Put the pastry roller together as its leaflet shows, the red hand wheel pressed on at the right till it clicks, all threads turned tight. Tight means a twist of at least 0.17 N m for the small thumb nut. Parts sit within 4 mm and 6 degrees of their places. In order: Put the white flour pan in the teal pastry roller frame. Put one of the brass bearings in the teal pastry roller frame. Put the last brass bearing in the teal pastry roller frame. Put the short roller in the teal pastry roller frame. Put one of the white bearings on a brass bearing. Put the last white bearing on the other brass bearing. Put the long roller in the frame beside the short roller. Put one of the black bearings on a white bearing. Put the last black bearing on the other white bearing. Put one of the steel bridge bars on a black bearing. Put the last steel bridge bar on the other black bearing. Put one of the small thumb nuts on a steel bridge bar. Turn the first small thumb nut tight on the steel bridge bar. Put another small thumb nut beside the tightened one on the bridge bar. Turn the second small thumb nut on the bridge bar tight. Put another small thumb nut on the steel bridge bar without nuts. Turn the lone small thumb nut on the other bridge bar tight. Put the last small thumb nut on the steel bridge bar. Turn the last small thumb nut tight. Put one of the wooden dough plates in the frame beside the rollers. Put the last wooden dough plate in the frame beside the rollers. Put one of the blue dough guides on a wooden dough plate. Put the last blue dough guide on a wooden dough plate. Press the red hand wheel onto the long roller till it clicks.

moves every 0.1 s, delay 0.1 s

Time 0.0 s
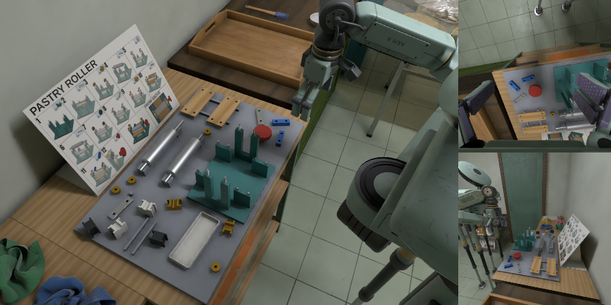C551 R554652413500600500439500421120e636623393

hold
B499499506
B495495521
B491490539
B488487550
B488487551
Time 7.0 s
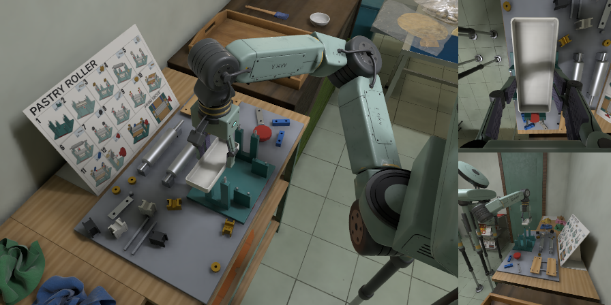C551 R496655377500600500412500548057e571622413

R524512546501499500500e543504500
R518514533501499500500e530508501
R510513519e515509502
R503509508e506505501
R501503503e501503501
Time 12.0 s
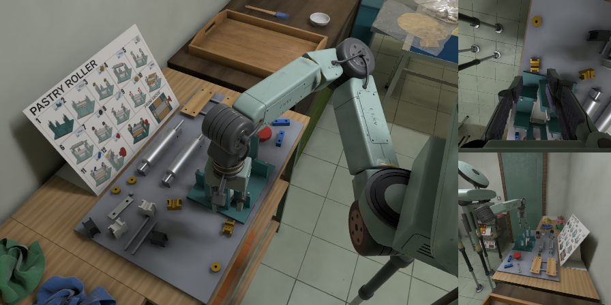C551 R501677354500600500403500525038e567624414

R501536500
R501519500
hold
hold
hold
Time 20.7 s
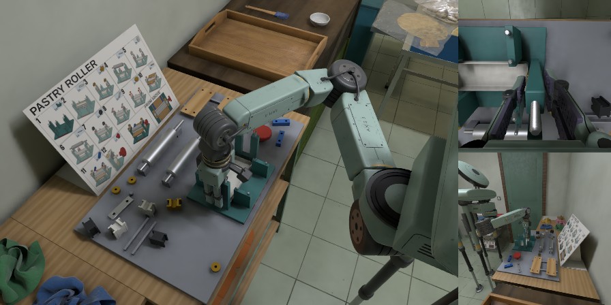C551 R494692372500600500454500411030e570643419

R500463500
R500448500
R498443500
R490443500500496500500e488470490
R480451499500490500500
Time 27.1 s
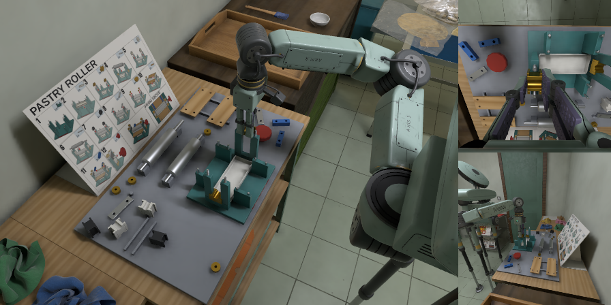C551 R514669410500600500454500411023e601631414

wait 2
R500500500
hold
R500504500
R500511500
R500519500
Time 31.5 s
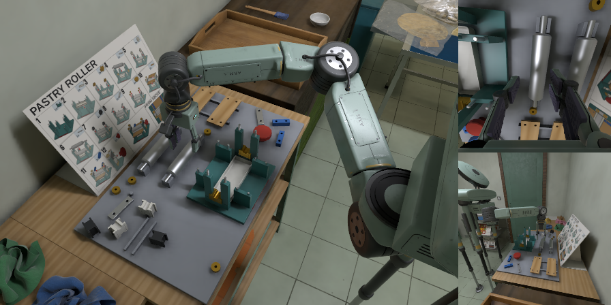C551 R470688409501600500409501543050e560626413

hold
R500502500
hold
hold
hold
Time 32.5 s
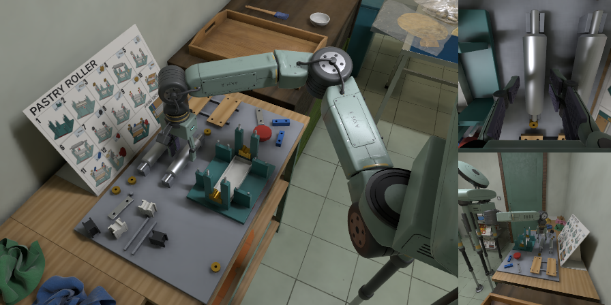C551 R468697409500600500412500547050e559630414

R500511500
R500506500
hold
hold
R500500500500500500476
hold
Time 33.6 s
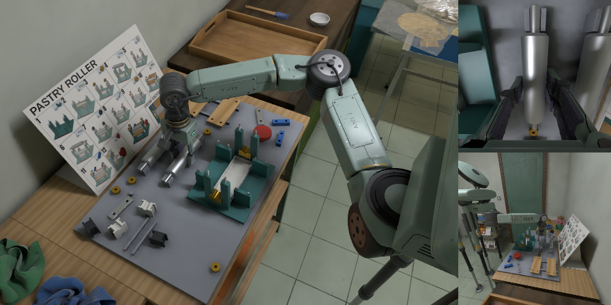C551 R468701409500600500412500547035e558632415

hold
hold
hold
R502488499
R506475497
R516459492e516483498
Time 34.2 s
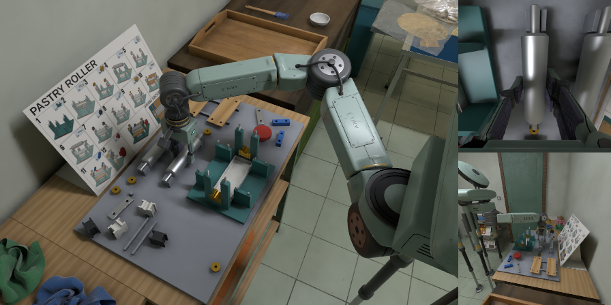C551 R469698409500600500412500547035e559632415

R525449487e523487500
R532445484e529483498
R535446482
R538449480e529487497
R540452479e529494499
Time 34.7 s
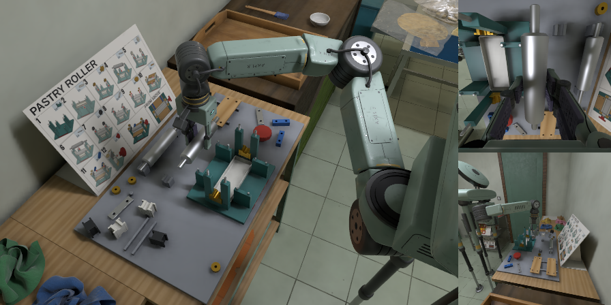C551 R483673402499600500412499547035e571623413

R545462477
R546479477
R533514483
R516545492
R504556498
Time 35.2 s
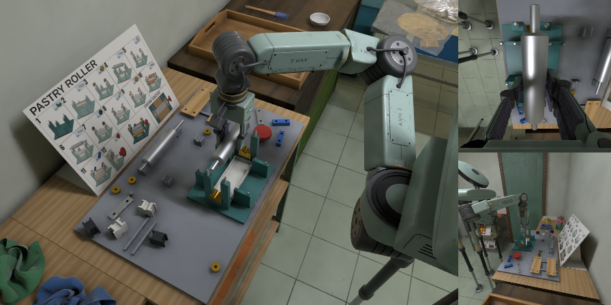C551 R503666391500600501412499547035e589621412

R500546499
R501533499
R501521499
R500509500
hold
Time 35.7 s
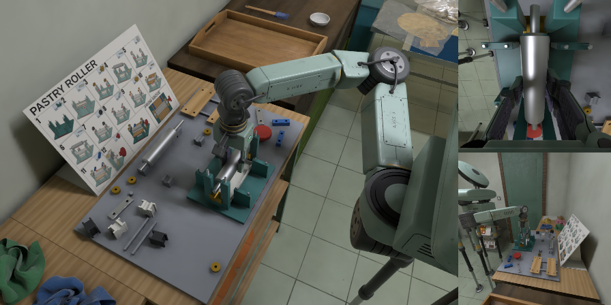C551 R504685391500600500412500547035e590631416

hold
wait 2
R500504500
R500509500
R500511500
R500510500
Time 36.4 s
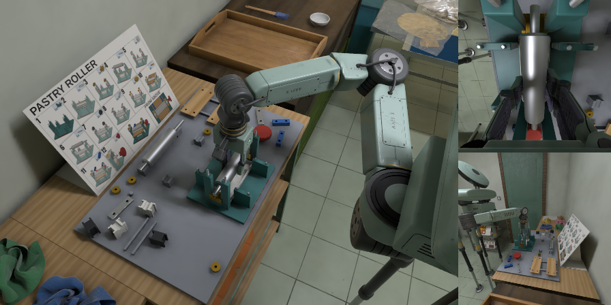C551 R504688391500600500412500547035e590632416

R500508500
R500506500
hold
R500500499
hold
hold
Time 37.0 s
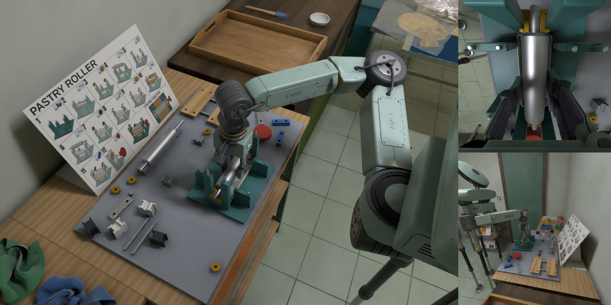C551 R504692391500600500412500547035e590634417

R500501500500500500510
R500501500500500500508
hold
hold
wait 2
R500483500
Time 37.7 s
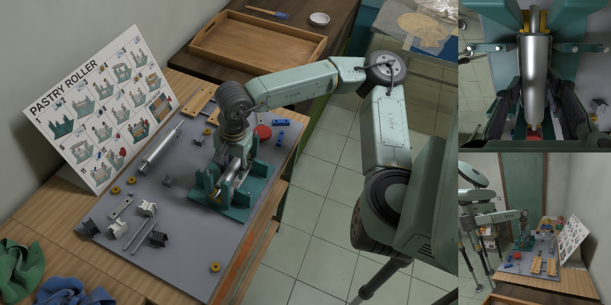C551 R504692391500600500412500547043e590634417

R500466500
R498450499
R493445497
R478451489500501500500
R463462480500503500500
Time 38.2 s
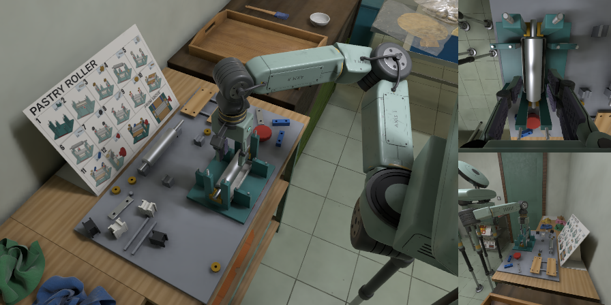C551 R502674390500600500412500547043e589626414

R453476475500503499500
R448487472500503500500e438496494
R446497471500504500500e437504492
R444503470500504500500e438501486
R444508471500504501500
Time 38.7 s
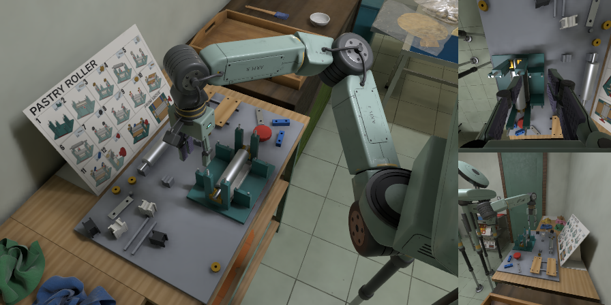C551 R479662378501600500414501552043e561619411

R446512471500503501495
R448517472500503501500
R448522473500503501500
R450527474500504501500
R453532476501503501500
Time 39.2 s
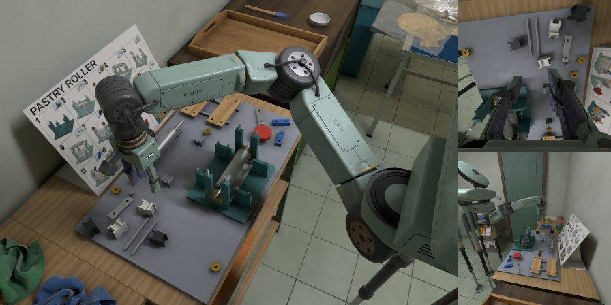C551 R451669363501600499418501557043e532621399

R459538479501503502500
R466543482
R480539490500501501500
R491530496
R497517499
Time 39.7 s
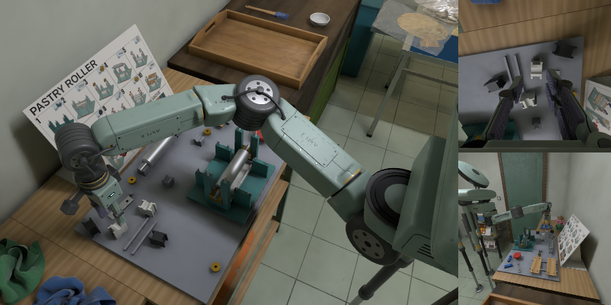C551 R432687353501600500420501560038e514631389

R500506500
hold
hold
R500509501
R500516501500501501500
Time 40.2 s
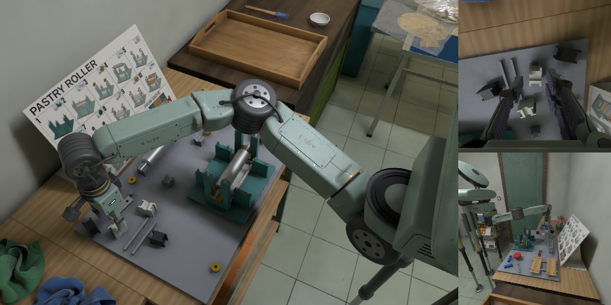C551 R431692353500600500420500560038e514633389

R500519501
R500514500
hold
R500502500
hold
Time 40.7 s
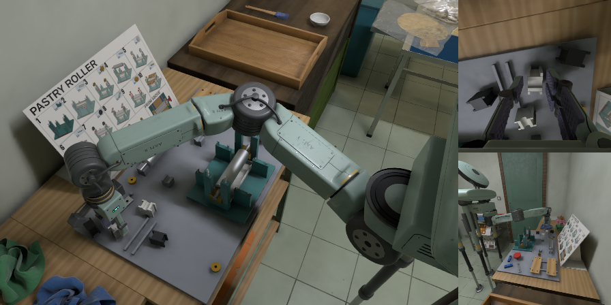C551 R431699353500600500421500561038e514636391

hold
R500500500500500500478
hold
hold
hold
hold
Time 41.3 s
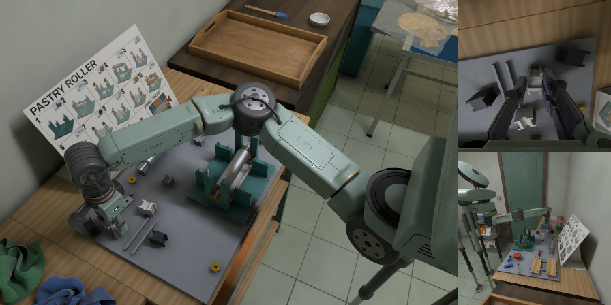C551 R431699353500600500421500561023e514636391

hold
hold
hold
R500500500500499500490
hold
hold
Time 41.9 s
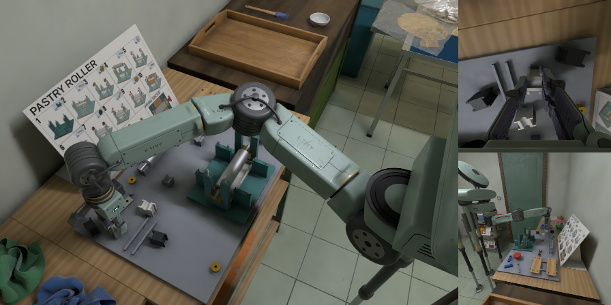C551 R431699353500600500421500561023e514636391

hold
hold
R502490500500502500500
R507479502500505500500
R519467506500512500500
R531461510500519500500
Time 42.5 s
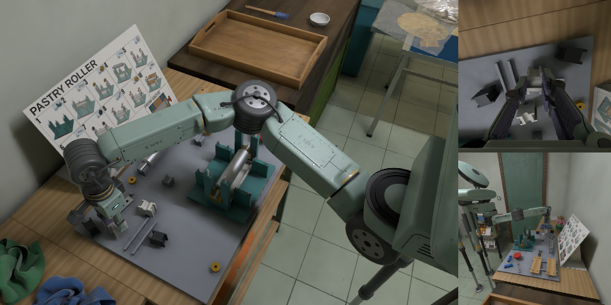C551 R432695353499600500422499563023e515634391

R539457512499525499500e534475519
R543457513499528499500e535483520
R544459514499529499500e538482518
R545460514500529499500e538485517
R548460515500530498500e539488516
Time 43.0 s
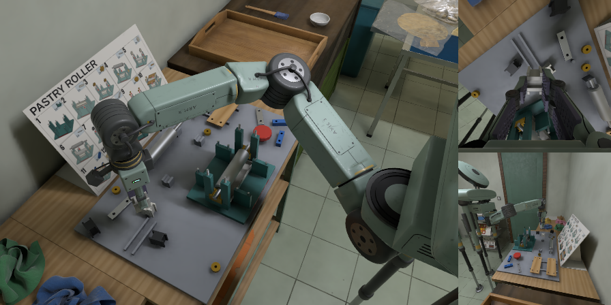C551 R452674359498600500456499590023e532623400

R549462515499532498500e543485513
R549466515499532499500e545485511
R551469516500533499500e545492512
R554478517500534499500e550493510
R552490517499534498500
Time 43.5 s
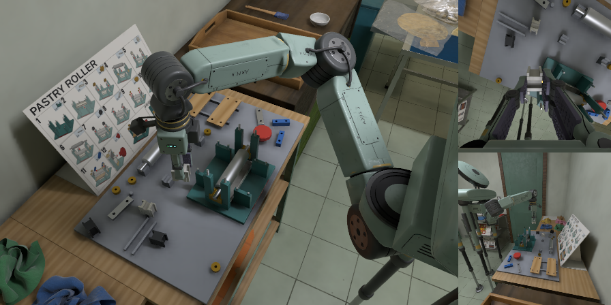C551 R477655367498600500511500599023e556616408

R538511512499525498500
R522529506500514499500
R508533502500506499500
R502524501
R500512500
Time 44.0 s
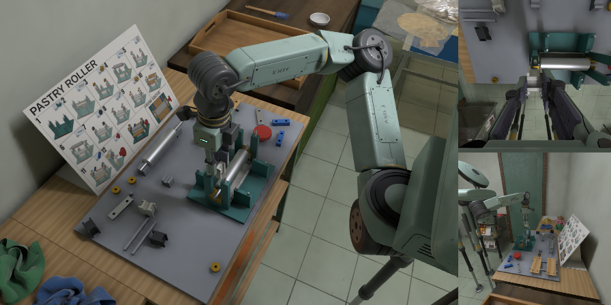C551 R494661372500600500546500589023e574617411

hold
hold
hold
R500500501
R500502501
R500503500
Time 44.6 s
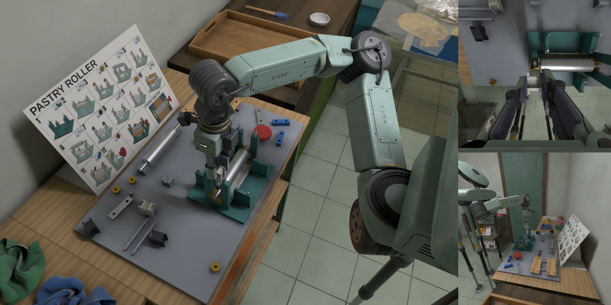C551 R494664372500600500547500589023e574618412

R500504500
R500504500
R500505500
R500504500
hold
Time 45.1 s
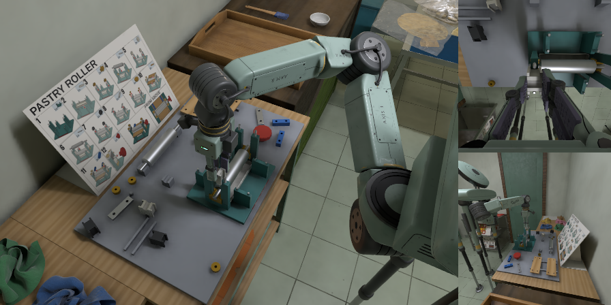C551 R494667372500600500547500589023e574619412

hold
hold
R500508500
R500516500
R500523500
R500525500
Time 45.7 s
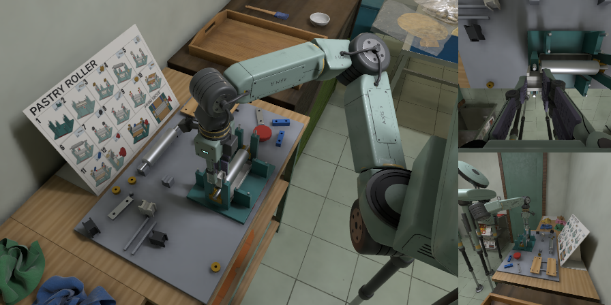C551 R494670372500600500547500588023e574620413

R500526500
R500523500
R500516500
R500510500
R500505500
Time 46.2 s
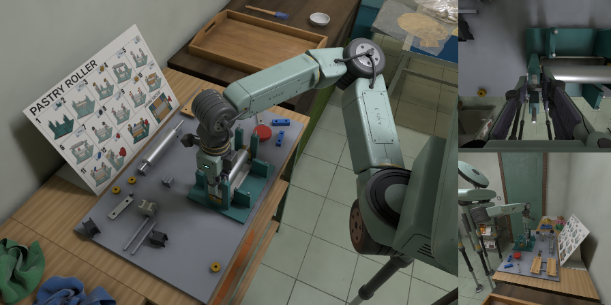C551 R494682372500600500547500589023e574625415

hold
hold
R500501500500500500510
R500501500500500500507
hold
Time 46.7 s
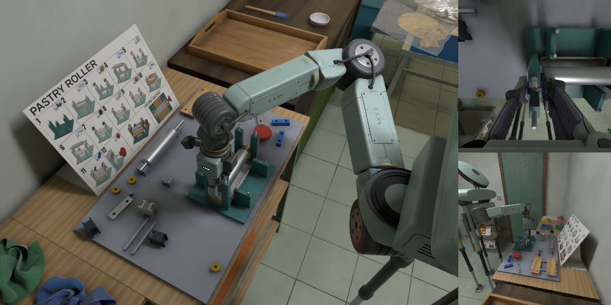C551 R494683372500600500547500588024e574625415

hold
hold
hold
R500482500
R500463500
R497447500
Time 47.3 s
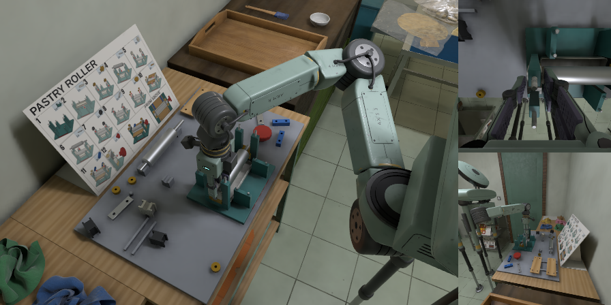C551 R494681372500600500546500589030e574624414

R490444499500499500500
R470458496500497500500e468484489
R451482494500495499500
R441509494500494499500
R441525494500494500500
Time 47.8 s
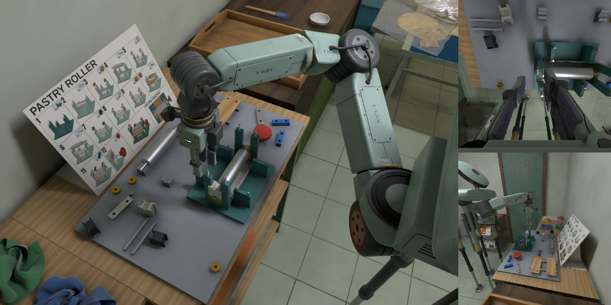C551 R483660371500600500543500590030e563616409

R445536494500494501500
R449542494501495501507
R454547495501496501500
R461550496501496501500
R474543498
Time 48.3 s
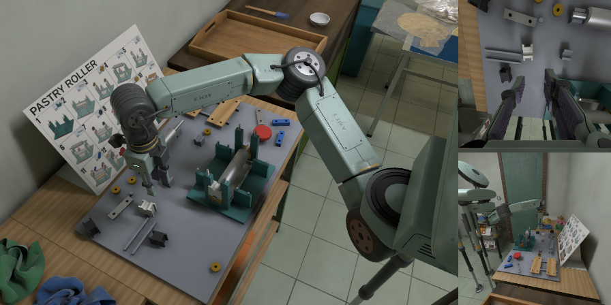C551 R455678368501600500534500594035e537625404

R486534498500499502500
R494519499
hold
hold
hold
